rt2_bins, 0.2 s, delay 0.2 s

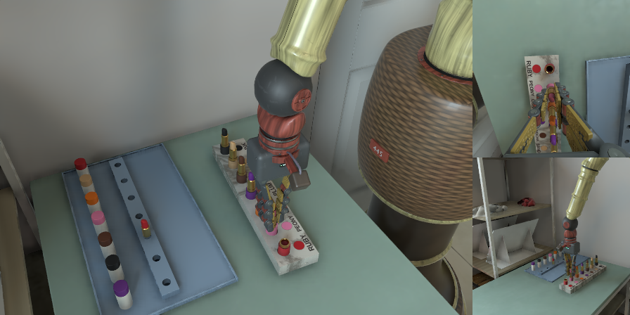R 516 88 858, -1 -1 -100, 100 -5 0, 13. Base. Camera 799 549 1480, -31 -68 -67, -91 42 0

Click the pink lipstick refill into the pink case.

0 128 128 132 128 128 128 202 128 128 128
